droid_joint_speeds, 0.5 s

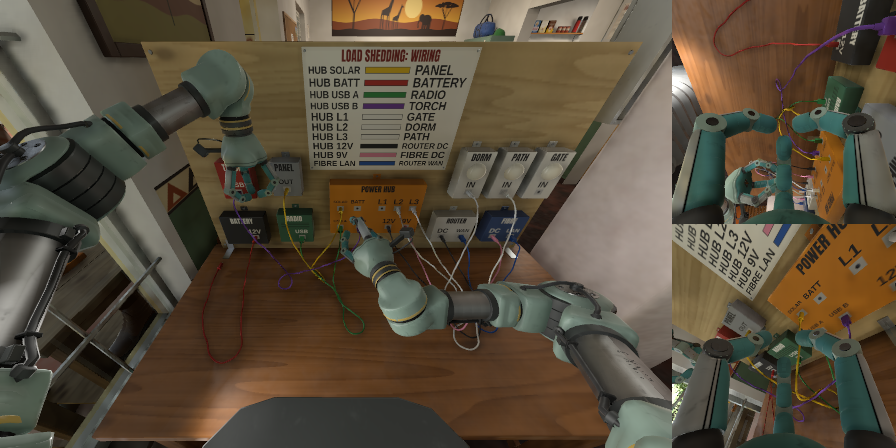R joints 66 35 -88 129 5 -90 -77, 571 -47 257, 95 31 0, 5 -16 -99, 32, tips 0 -24 146, 21 12 147, -20 12 146. L joints 107 25 -83 64 151 -140 -55, 592 200 336, 0 0 -100, 86 51 0, 19, tips 0 19 131, 15 -9 131, -14 -8 131. Torso joints 356. Base. Head 0 36. Camera 115 1 606, 81 0 -59, 0 -100 0

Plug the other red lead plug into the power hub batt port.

[-0.06, -0.13, 0.01, 0.07, 0.06, -0.23, 0.00, 0.77, 0.000, 0.000, 0.000, 0.000, 0.000, 0.000, 0.000, 0.000, 0.000, -0.27, 0.28, 0.22, -0.16, -0.36, 0.02, -0.47, 0.83, 0.000, 0.002, 0.004, 0.005, -0.002, 0.003, -0.005, -0.002, 0.005, 0.001, 0.000, 0.000, 0.000, 0.00, 0.00]
